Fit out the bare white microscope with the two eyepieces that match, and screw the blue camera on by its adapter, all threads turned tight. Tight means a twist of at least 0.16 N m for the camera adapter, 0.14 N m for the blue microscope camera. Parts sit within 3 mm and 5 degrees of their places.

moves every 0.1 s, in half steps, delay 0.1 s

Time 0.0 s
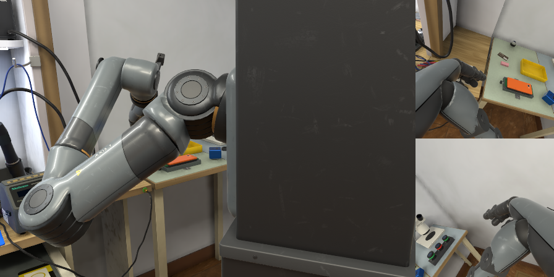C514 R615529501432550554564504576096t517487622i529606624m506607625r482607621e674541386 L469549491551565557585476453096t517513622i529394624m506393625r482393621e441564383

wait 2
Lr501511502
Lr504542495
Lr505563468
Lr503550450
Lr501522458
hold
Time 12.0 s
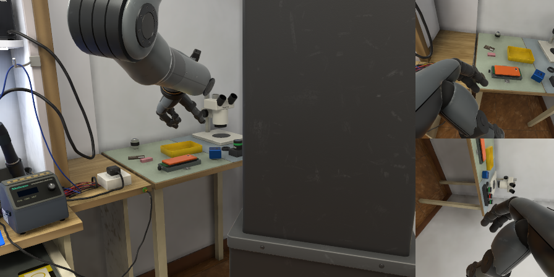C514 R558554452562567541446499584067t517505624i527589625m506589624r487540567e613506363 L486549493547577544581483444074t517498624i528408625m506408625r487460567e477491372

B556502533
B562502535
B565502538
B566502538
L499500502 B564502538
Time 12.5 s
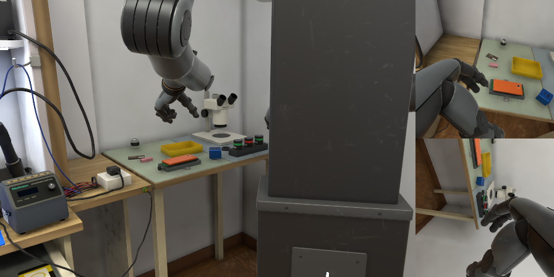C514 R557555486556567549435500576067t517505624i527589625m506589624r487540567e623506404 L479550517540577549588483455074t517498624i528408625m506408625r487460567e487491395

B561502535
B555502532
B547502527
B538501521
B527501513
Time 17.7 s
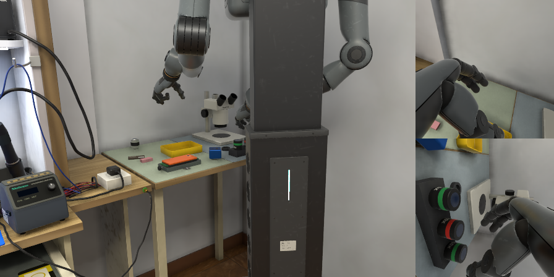C514 R546577605546567558422500563067t517505624i527589625m506589624r487540567e624508536 L464549608530577556595483473074t517498624i528408625m506408625r487460567e499491489

R520532519
R524540526t500505500i500495500m500495500 L506504501
R524540526t500505500i500495500m500495500
R524538526i500495500m500495500
R523538523t500504500i500495500m500495500
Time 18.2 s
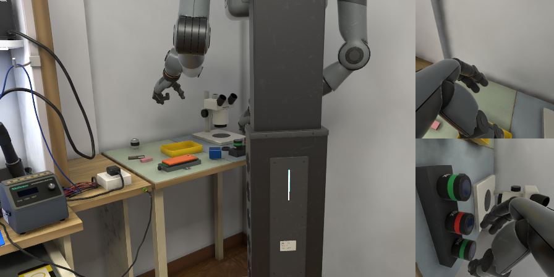C514 R550584610546567558422500563055t517511624i527582625m506583624r487540567e624508540 L464549608530577556595483473074t517498624i528408625m506408625r487460567e499491489

R521536522501502503500t500504500i500495500m500495500
R520532519503504503500t500504500i500495500m500495500
R513520514t500504500i500495500m500496500
R507510505t500504500i500495500m500496500
R502502501498498499500t500504500i500495500m500496500
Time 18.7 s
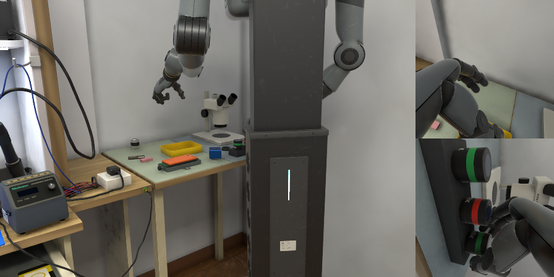C514 R554593615547567558423498564040t517518624i526574625m506574624r487540567e622508545 L464549608530577556595483473074t517498624i528408625m506408625r487460567e499491489

R503502499t500504500i500495500m500496500
Rt500504500i500495500m500496500
R504502500498498499500t500499500i500499500m500496500
Rm500496501
Rt500502499i500498499m500501500
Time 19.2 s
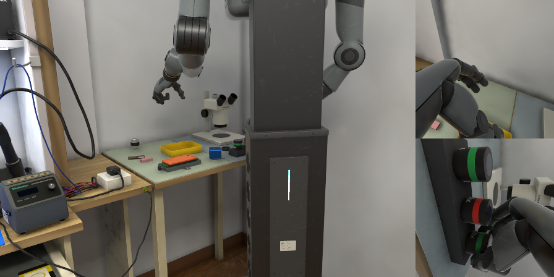C514 R554592615546567558422500563034t517519624i526570625m506568624r487540567e623508545 L464549608530577556595482473074t517498624i528408625m506408625r487460567e499491489

Rt500511499i499494499m500498499r500500499
Rt501518497i499490498m500494497r500500497
Rt502522495i499488497m500490497
Ri499487497r500500497
R502498501t502521495i499486497m500490497r500500497
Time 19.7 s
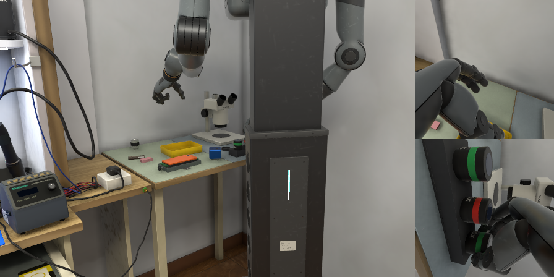C514 R554592615546567558422500563030t517522624i526569625m506568624r487540564e623508545 L464549608530577556595483473074t517498624i528408625m506408625r487460567e499491489

R502476501r500500497
R503450503r500500497
R499436513507500505500
R494432524517500512500t502522494i499487496r500500497
R487430536523500517500
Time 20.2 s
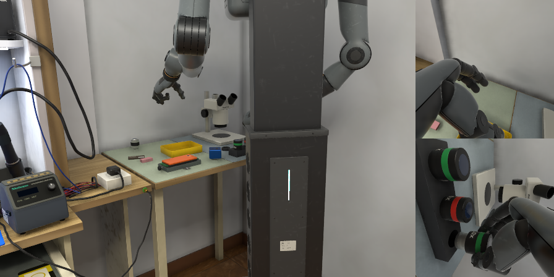C514 R553581617544566560422496563029t516522624i525568625m506567625r487540560e628508542 L464549608530577556595482473074t517498624i528408625m506408625r487460567e499491489

R483428545528500521500
R480426550532500522500t503522494r500501499
R481428549532500522500e481500544
R481428549532500522500
R484428547532500522500r500501499
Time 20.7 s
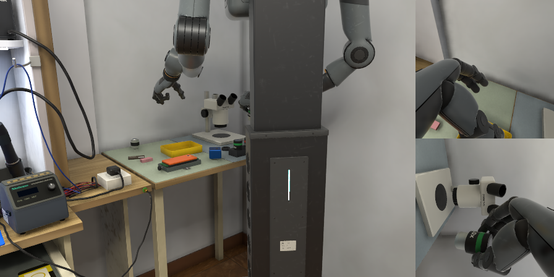C514 R547561629532556576426465557029t517522623i525568625m506567625r487541558e632506551 L464549608530577556595482473074t517498624i528408625m506408625r487460567e499491489

R482428547531500524500
R481430549531500524500
R479436550530500522500
R479450548525500517500
R479484543515500511500
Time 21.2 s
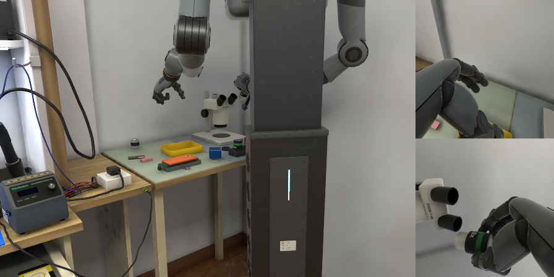C514 R541541643522538590437436543029t517522623i525568625m506567624r487542557e628505562 L464549608530577556595483473074t517498624i528408625m506408625r487460567e499491489

R482516536507500505500
R489520519
hold
hold
hold
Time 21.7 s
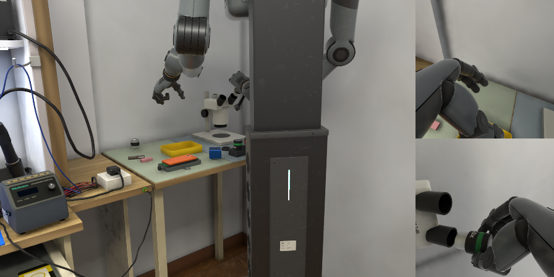C514 R537542649521534591439431540029t517522623i525568625m506567624r487542557e623505566 L464549608530577556595482473074t517498624i528408625m506408625r487460567e499491489

hold
hold
R504504502
R506504502
hold
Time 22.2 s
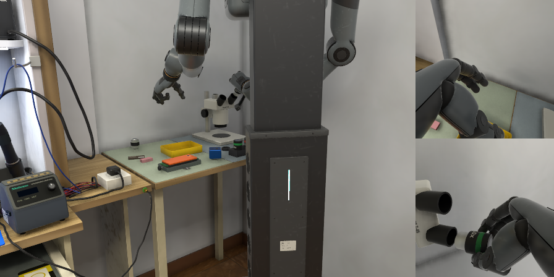C514 R537542649521535591439432540029t517522623i525568625m506567624r487542557e623505566 L464549608530577556595482473074t517498624i528408625m506408625r487460567e499491489

R504502500
hold
R502504501
R499510508499498502500
R493514517498494506500
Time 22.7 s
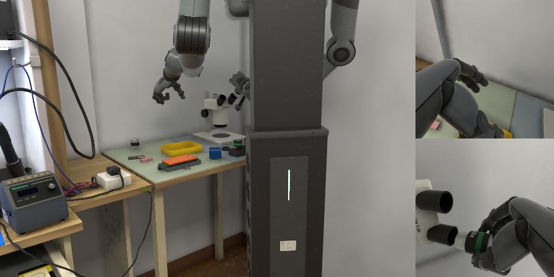C514 R537543649521535591439431540029t517522623i525568625m506567624r487542557e622504566 L464549608530577556595483473074t517498624i528408625m506408625r487460567e499491489

R491514516
R495512511
R500508504
hold
hold
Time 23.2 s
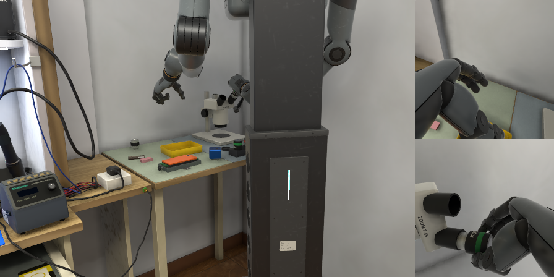C514 R535545652518536592439431539029t517522623i525568625m506567624r487542557e620504568 L464549608530577556595482473074t517498624i528408625m506408625r487460567e499491489

R504502502
hold
R501506503
R497512507
R495516511
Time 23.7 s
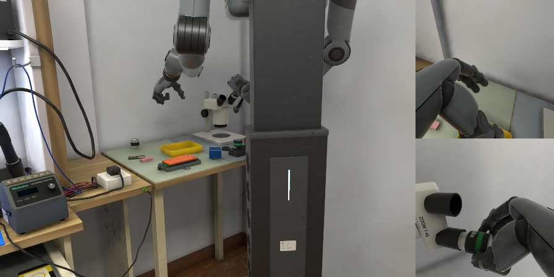C514 R535546652518536592440431539029t517522623i525569625m506567624r487542557e620504569 L464549608530577556595483473074t517498624i528408625m506408625r487460567e499491489

R494516513
R498512510
R500508504
Rt504522495r500501500
hold
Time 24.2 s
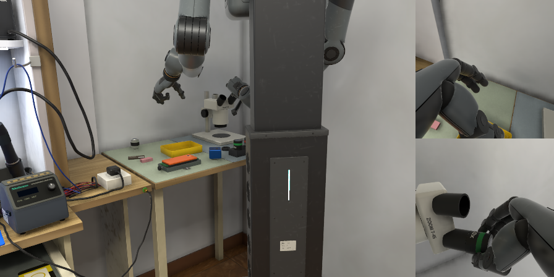C514 R533548654518536592440430539029t516522623i525568625m506567624r487542557e615503570 L464548607530577557595483473074t517498624i528408625m506408625r487460567e499491489

L504506502500500500500
hold
hold
Rt502511498i499494499m500496499
R503506503499498497500t500499500i500499500m500499500
Ri500501500m500501500
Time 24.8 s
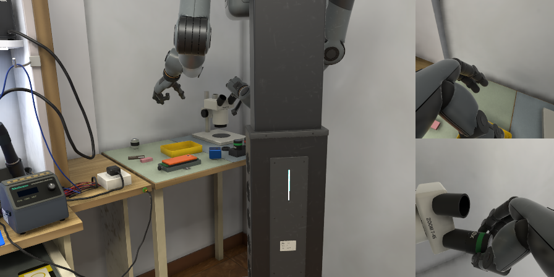C514 R533548654518536592440430539030t516521624i525569625m506567625r486543557e615503570 L464549608530577557595483473074t517498624i528408625m506408625r487460567e499491489

R503506503501498498500t500499500i500502500m500502500
Rt500499500i500502500m500502500
R504502500t500498500i500502500m500503500
R504498495499500502500t501492500i501508500m500509500r500499504
R505496489498502504500t501488500i501513500m500514500r500499505
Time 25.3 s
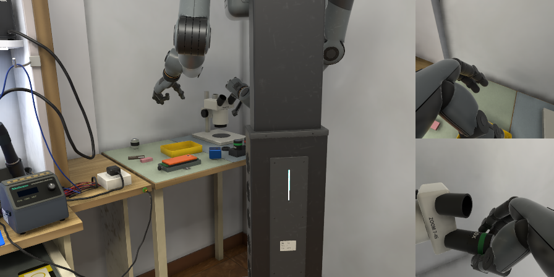C514 R533549654517535592438431538040t516517624i526573625m506573625r487542558e616503571 L464549608530577557595483473074t517498624i528408625m506408625r487460567e499491489

R504488476t501486500i501516500m500516500r500499505
R502480460498502499500t500492500r500499505
R501480442497502497500r500499505
R500490430493500495500
R493516421485500489500
